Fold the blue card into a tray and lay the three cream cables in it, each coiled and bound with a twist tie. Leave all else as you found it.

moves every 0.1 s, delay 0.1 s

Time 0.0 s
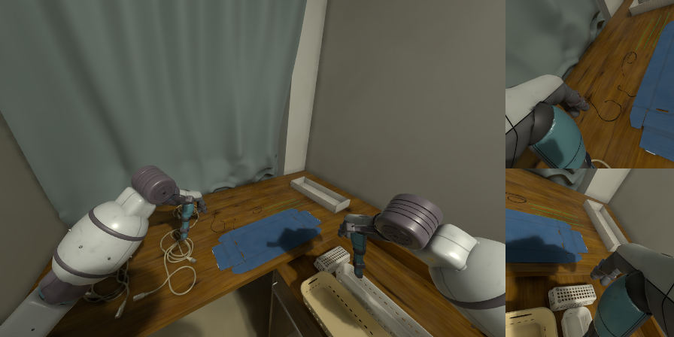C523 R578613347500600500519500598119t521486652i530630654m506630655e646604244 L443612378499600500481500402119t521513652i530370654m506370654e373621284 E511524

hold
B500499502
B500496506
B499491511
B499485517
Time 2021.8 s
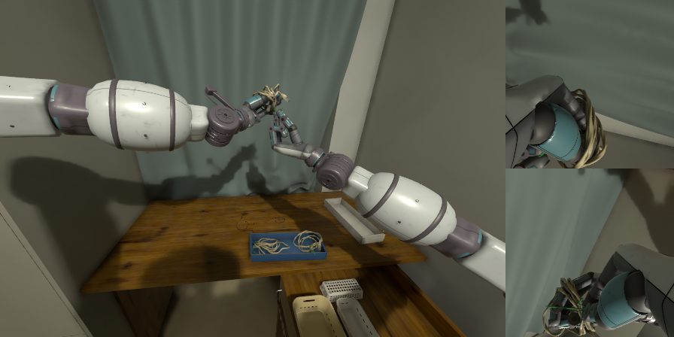C522 R521513398468411533420544541000t520552653i525565655m509556578e636587293 L519498408580446527500455411000t516441650i530441653m504434655e385501308 E500523

R503494503513521493500e453564506 L502494502498502502500e505487496
R505490504518526491500e444565509 L504492503498502503500e507484495
R505494506517527491500e448554507 L504492504498501503500e508482494
R504488504517525492500e458532507 L503488504499501503500e508479493
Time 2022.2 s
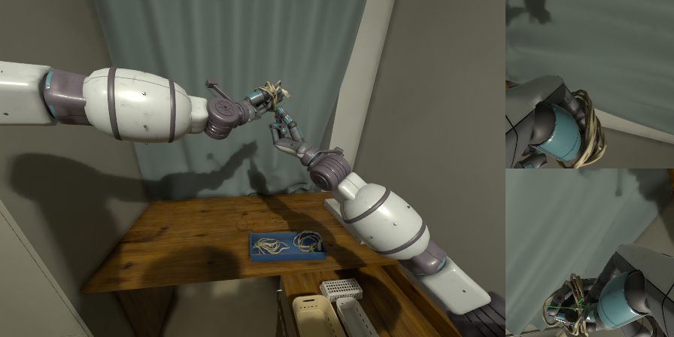C522 R522511398465410526442542570000t520552653i525565655m509556578e620610295 L520495409582449526498452412000t516441650i530441653m504434655e387496306 E500523

R503491504516525492500e461526506 L504491503499502504500e509481494
R503491504515525492500e465522506 L504492503498502504500e509483494
R503491504515525491500e468516507 L505490503498502503500e509483494
R503492504514525491500e471514507 L504492505498501503500e510484494
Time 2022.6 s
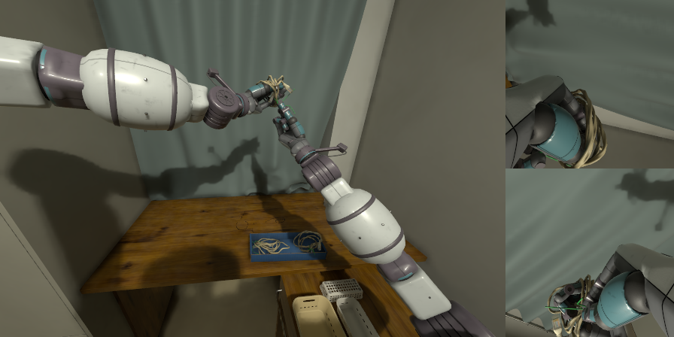C522 R523507400460410517476528593000t520552653i525565655m509556578e606619298 L522491410585453524498451413000t516441650i530441653m504434655e390489303 E500523

R503492505514525491500e472511507 L504491505498501504500e509485494
R503490504514525491500e472510507 L504491504498501504500e509486494
R503490503514525490500e475507506 L504490503499502504500e509487495
R503490503513525489500 L504492503498502504500e509488496
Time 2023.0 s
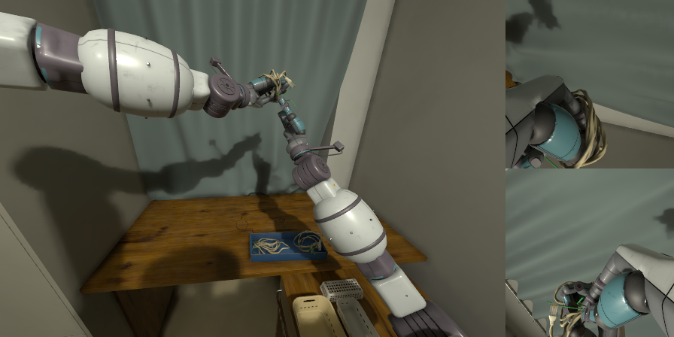C522 R525503401453413515514509599000t520552653i525565655m509556578e596623300 L524487412588458524499448414000t516441650i530441653m504434655e393483301 E500523

R504490503513525489500e463512505 L504491504498501503500e509489496
R503491503512525489500e453517504 L505492504498501503500e509490497
R503492503512525489500e451516503 L504492505498502504500e508492498
R503490502512525489500e452511503 L503491504498502504500e507493498
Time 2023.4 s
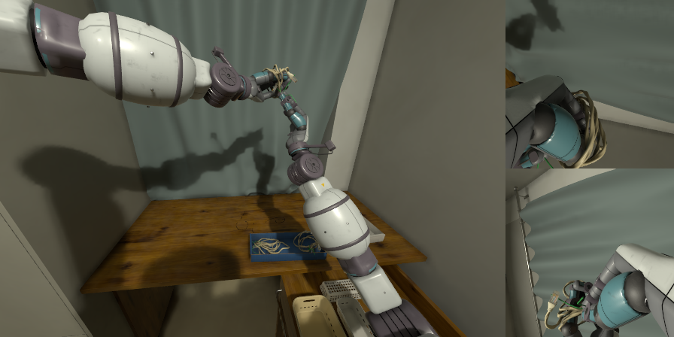C522 R526499403444419518548486587000t520552653i525565655m509556578e583627303 L526484413590463523499446416000t516441650i530441653m504434655e397479300 E500523

R503489502511525489500 L503490504499501503500e507494499
R503490502511525489500 L505492503499501503500e507495500
R504489501511525488500e507489508 L505491504498502504500e506497500
R505488501510525487500e516486509 L506490503498502504500
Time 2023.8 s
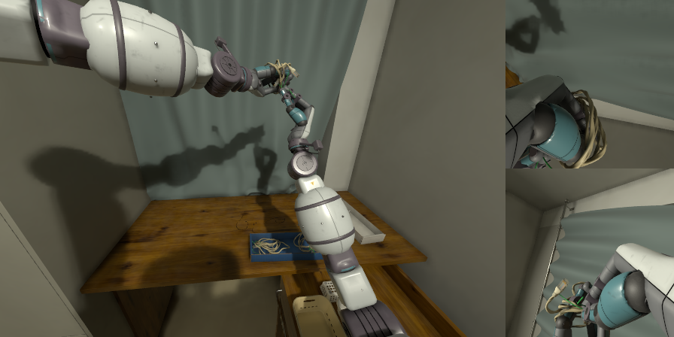C522 R527496404439426527571464561000t520552653i525565655m509556578e572629305 L528481415592468521500444417000t516441650i530441653m504434655e400477300 E500523

R504491502509525487500e518486508 L505493504498502503500
R503489501510525487500 L504491504499501503500e504501503
R501489500510525487500 L503490504499501503500e504502504
R502490501508526486500 L503492505498501504500e503504505
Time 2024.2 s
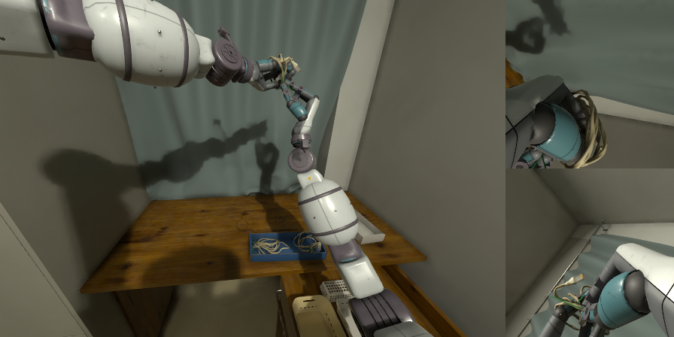C522 R528491405437433540578443526000t520552653i525565655m509556578e577623308 L530477416594472519500442418000t517441650i530441653m504434655e401476300 E500523

R502489501508525486500e500494505 L504491505498502504500e504504506
R502488500508525486500e490497505 L505490504499502503500
R501492501507525486500e488500504 L505493504498502503500
R501489501507525486500e492497504 L504491504498502503500
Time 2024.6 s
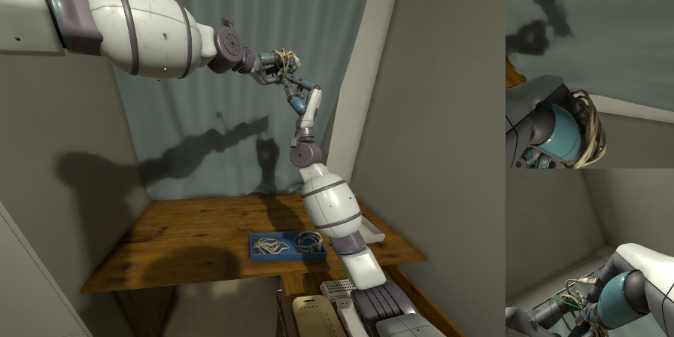C522 R529487406442440555568427491000t520552653i525565655m509556578e578620310 L531474418596478518501441420000t517441650i530441653m504434655e403478303 E500523

R502488501507525485500e501493504 L504490503499502504500e505506507
R501491501506524485500 L504492504499502504500e505508509
R501494501504517490500 L503495503e504506507
hold
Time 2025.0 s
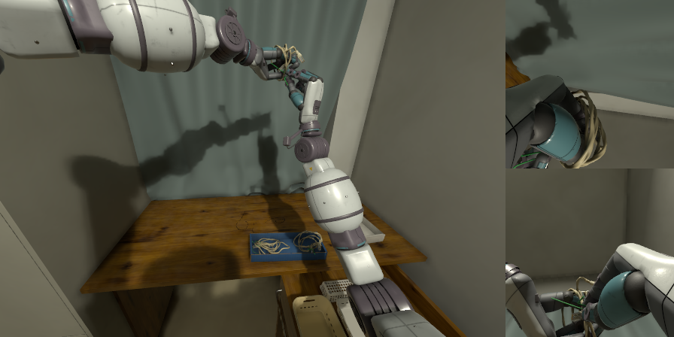C522 R530483408453445569542417463000t520552653i525565655m509556578e577618312 L533471420597484515502439421000t516441650i530441653m504434655e406480306 E500523

R500500500
L499499500
R500499499500500500500
hold
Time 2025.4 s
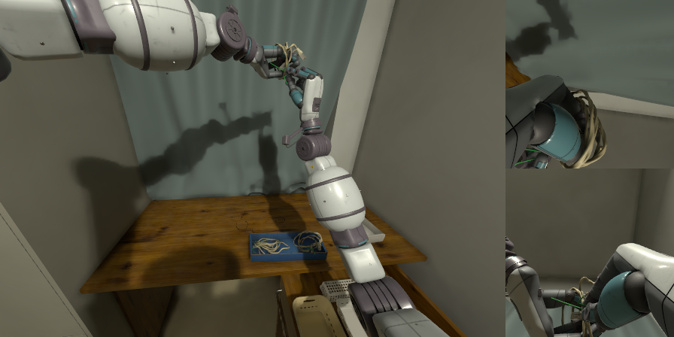C522 R530482408455446571537416459000t520552653i525565655m509556578e577617312 L534470420598484515502439421000t517441650i530441653m504434655e406481306 E500523

hold
L501500500
hold
hold
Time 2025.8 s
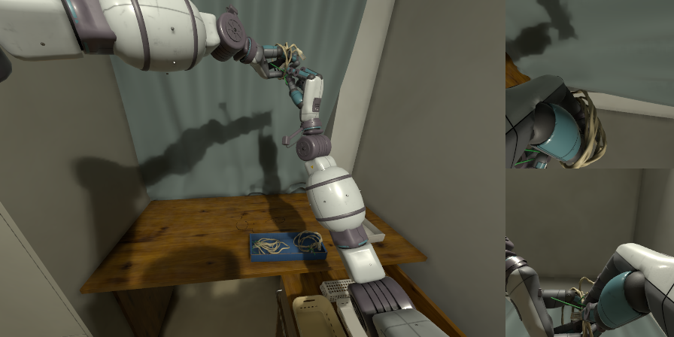C522 R530482408455446571537416459000t520552653i525565655m509556578e577617312 L534470420598484515502439421000t517441650i530441653m504434655e406481306 E500523

hold
R500502499499494503500 L499502499500499499500
R500504499497488507500 L498504498e494503499
R500506500496485509500 L497506497501499498500
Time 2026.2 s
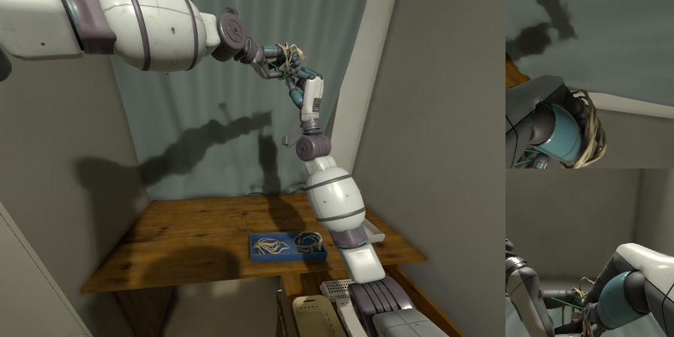C522 R530483407454445570539417461000t520552653i525565655m509556578e577618312 L534470420597483516502439421000t517441650i530441653m504434655e406480306 E500523

R499506500496485509500 L496506498
R498506500497485509500 L496505498501499498500
R499506499497486508500t505530487i506470486 L497504498501499498500
R500504500498491505500t504519491i504480491m500499503 L499503498
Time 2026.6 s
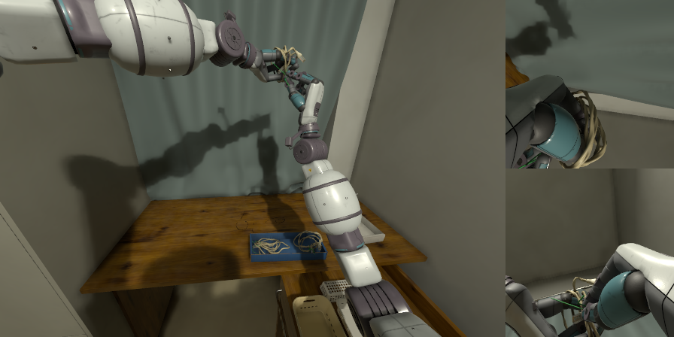C522 R530485407447443562557421476000t520552653i525565655m509556578e575620311 L532473419597481517502440420000t517441650i530441653m504434655e404481305 E500523

Rt502499498i499504500m500498509
Rt501484500i498515500m500499508
Rt502482500i498518500m500498510
Rt501482500i498518499m500500507 L500500500
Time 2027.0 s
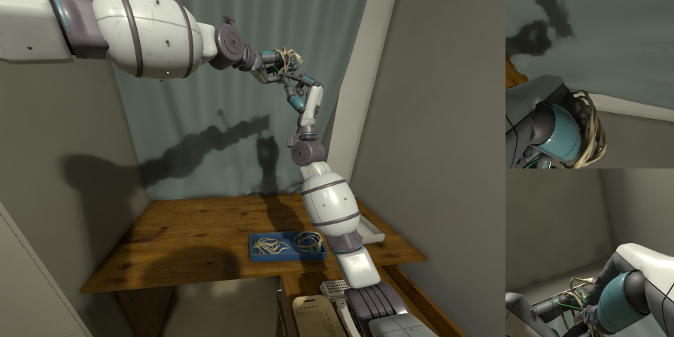C522 R530486407444441559562423482000t520549652i525568655m509554586e574620311 L532473419596479517501440420000t517441649i530441653m504434655e403481305 E500523

Rt500493500i499507500
Rt500499500i500501500
hold
Ri500498500
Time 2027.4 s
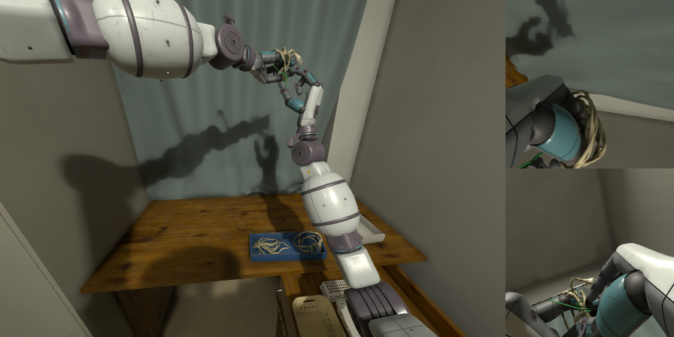C522 R530486407444441559562423482015t521533653i523583655m509554592e574620311 L532473419596479517501440420000t516441649i530441653m504434655e403481305 E500523

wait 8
R500501499
R503505497
R507510494
R510513493
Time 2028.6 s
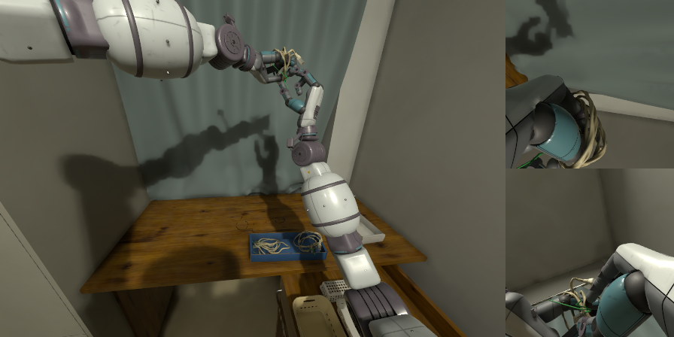C522 R530487406444441559562423482013t522534653i523582655m509554592e575621310 L532473419596479517501440420000t516441649i530441653m504434655e403481305 E500523

R510514493
R509513493
R508513494
R505509497
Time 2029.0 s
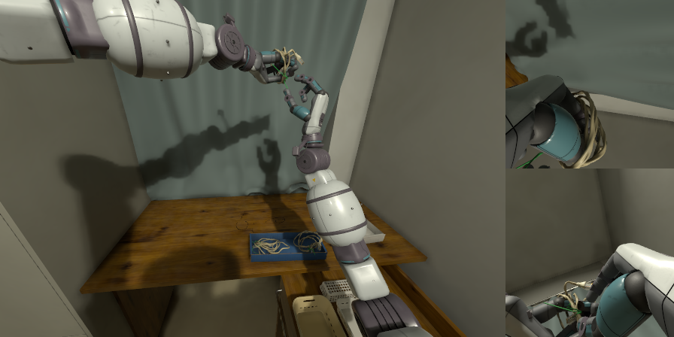C522 R533491403444441559562423482013t522534653i523582655m509554592e579625306 L532473419596479517501440420000t516441649i530441653m504434655e403481305 E500523

hold
hold
R499500500
hold
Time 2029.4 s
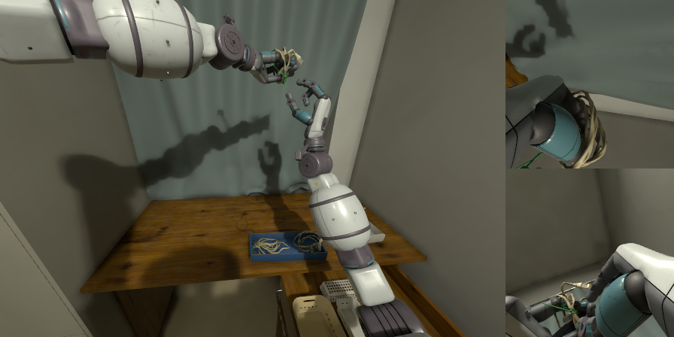C522 R535494402444441559562423482013t522534653i523582655m509554592e581626304 L532473419596479517501440420000t517441649i530441653m504434655e403481305 E500523

hold
L500499500
hold
L500499500
hold
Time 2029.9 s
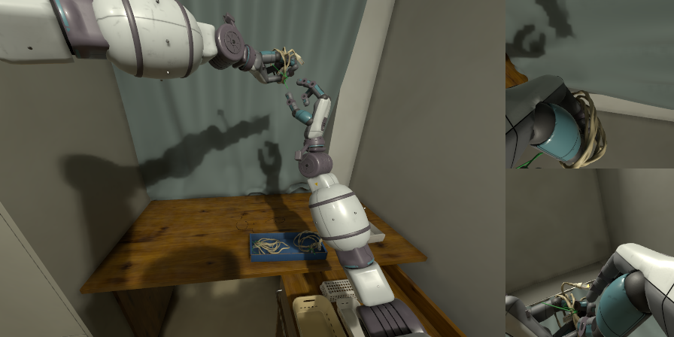C522 R535494402444441559562423482013t522534653i523582655m509554592e580626304 L532473419596479517501440420000t516441649i530441653m504434655e403481305 E500523

hold
R506505499 L486514501500501502500
R512511499 L471530502500501504500
R514515500 L461540505500502505500
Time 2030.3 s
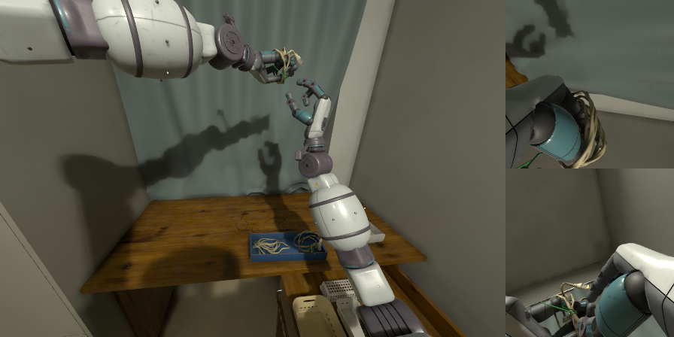C522 R535494402444441559562423482013t522534653i523582655m509554592e581626304 L532473419596480517501440420000t516441649i530441653m504434655e401482305 E500523

R512513500 L461537504501502505500
R513513500 L462538504501502505500
R514514499 L465537502501502505500
R515514499 L466537502500503505500
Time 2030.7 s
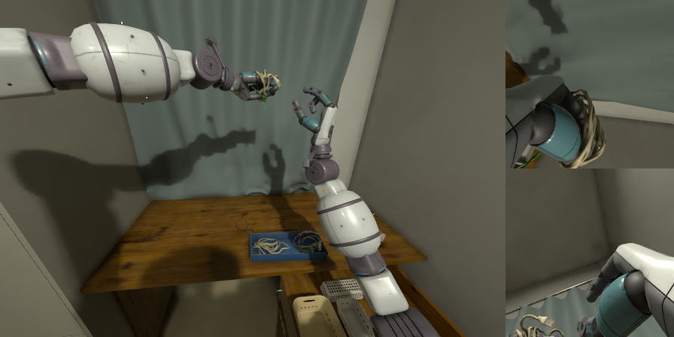C522 R542501402444441559562423482013t522534653i523582655m509554592e588628299 L515491420598487515504441419000t516441649i530441653m504434655e388494305 E500523

R515514499 L465536503500503505500
R514514499 L464538504501502505500e476530497
R513514500 L464538504501502505500e477527494
R513513499 L464537503500502505500e479528495
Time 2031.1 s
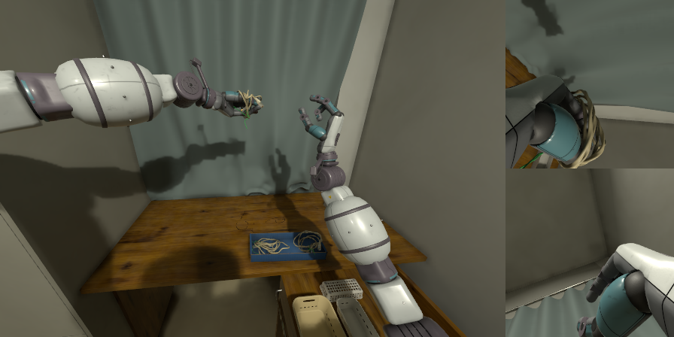C522 R547506402444441559562423482013t522534653i523582655m509554592e594630295 L502505421599493512506442419000t516441649i530441653m504434655e376507304 E500523

R513512499 L467534502500502504500e481527495
R509509500 L479523502500502503500e489517497
L493508501
R501499500
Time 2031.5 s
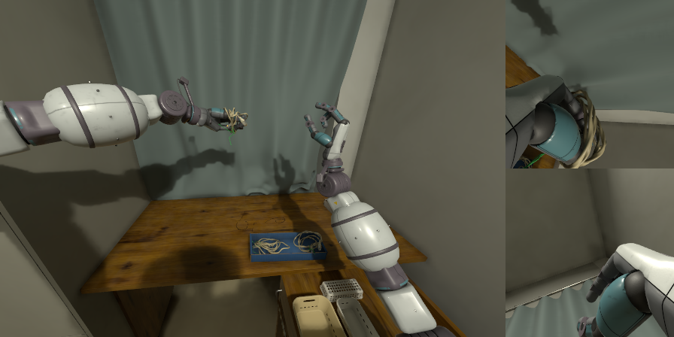C522 R553512401444441559561423482013t522534653i523582655m509554592e599631292 L487521422600500509507442419000t516441649i530441653m504434655e369518302 E500523

hold
hold
hold
L499499500
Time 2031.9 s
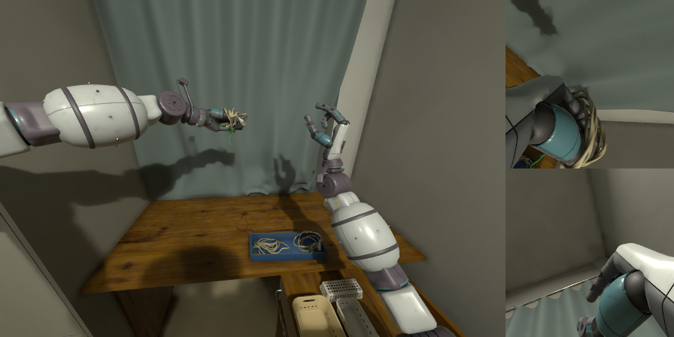C522 R553512401444441559562423482013t522534653i523582655m509554592e598631292 L487521422600500508507443418000t516441649i530441653m504434655e368518302 E500523

hold
R500499500 L499499500
R500499500
hold
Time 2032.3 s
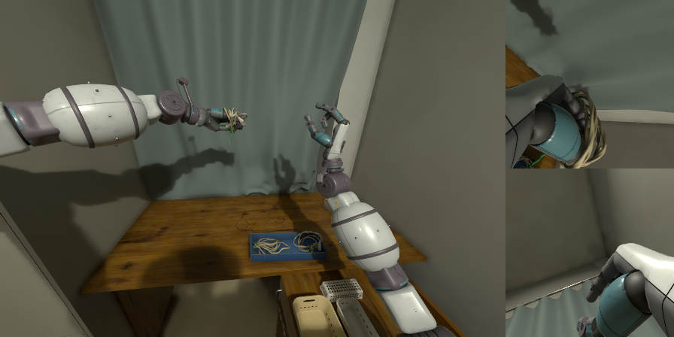C522 R553512401444441559562423482013t522534653i523582655m509554592e598631292 L487521422600500508507443418000t516441649i530441653m504434655e369518302 E500523

hold
hold
R500499500500500501500
R501498500500499502500
R502497499500497502500
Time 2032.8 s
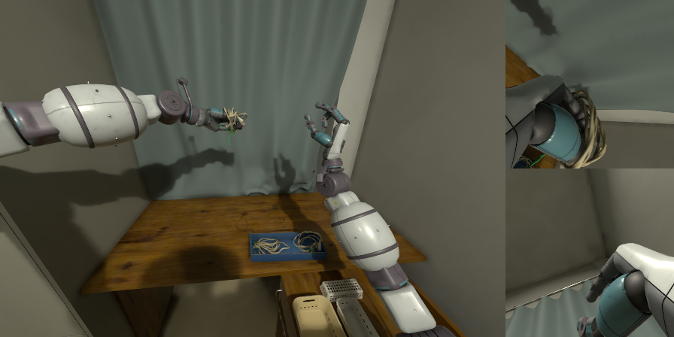C522 R553512401445441559562424482013t522534653i523582655m509554592e598631292 L487521422600500508507443418000t516441649i530441653m504434655e368518302 E500523

R502495499499496503500
R503494499499495504500e502497503
R504493499500494505500e504496503
R506491499500493506500e503495504
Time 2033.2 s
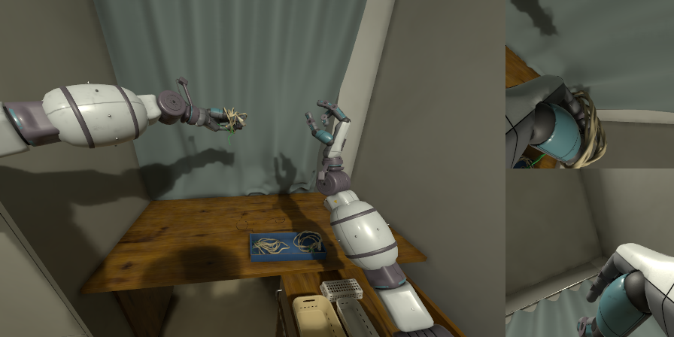C522 R554510401444439556566426486013t522534653i523582655m509554592e598630293 L487521422600500508507443418000t516441649i530441653m504434655e369518302 E500523

R506489499499492507500e501495504
R506488499499491507500e502494505
R507488499499490508500e502494505
R508488499499489509500e502494505
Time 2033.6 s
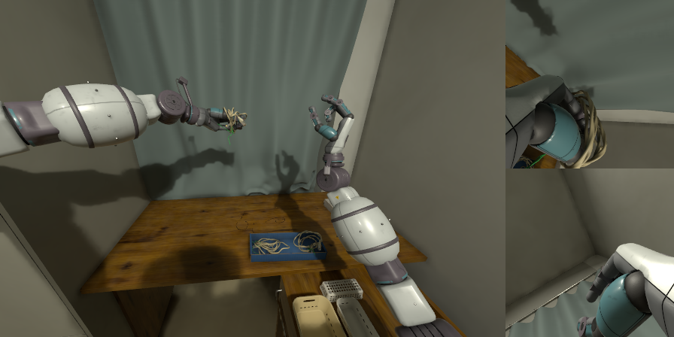C522 R556505400444434550574433495013t522534653i523582655m509554592e599628294 L487521422600500508507443418000t516441649i530441653m504434655e368518302 E500523

R509486499499488510500e502493506
R510485500499486511500e502492507
R511485501498485512500e501491507
R511485502498485513500e501491507
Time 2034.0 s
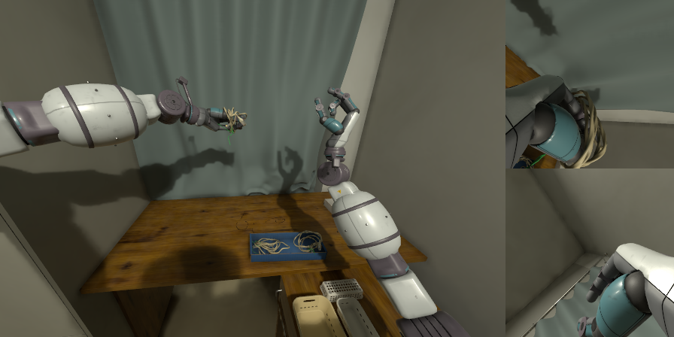C522 R559500399445428542581442507013t522534653i523582655m509554592e600624297 L487521422600500508507443418000t516441649i530441653m504434655e368518302 E500523

R511484502498485513500e502490507
R512485504498484514500e502490507
R513485504498482515500e503489508
R513485506497482515500e503489508
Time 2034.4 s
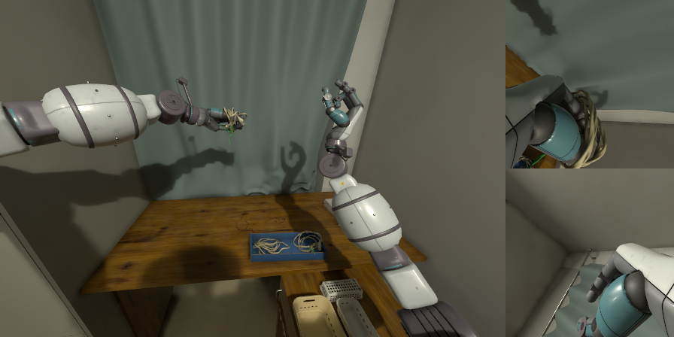C522 R565492400452418531587461531013t522534653i523582655m509554592e602620300 L487521422600500508507443418000t516441649i530441653m504434655e368518302 E500523

R512486507497481515500e503489507
R512485508497480516500e503487508
R511487510496480517500e504486508
R510489512496480517500e504486508
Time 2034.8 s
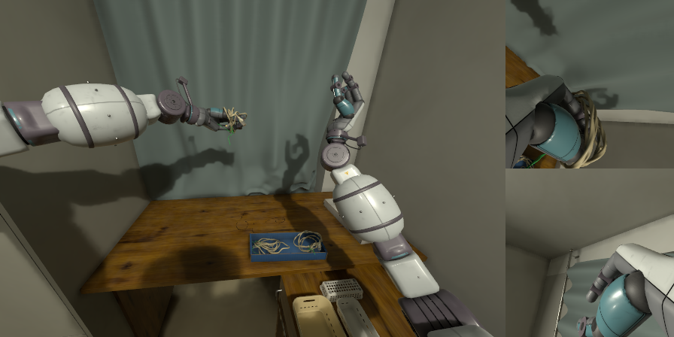C522 R571486403464409521581481556013t522534653i523582655m509554592e603615303 L487521422600500508507443418000t516441649i530441653m504434655e368518302 E500523

R509489513496479517500e504485507
R509492515495479518500e505485507
R508494516494479519500e506484506
R508497518493479519500e507484506
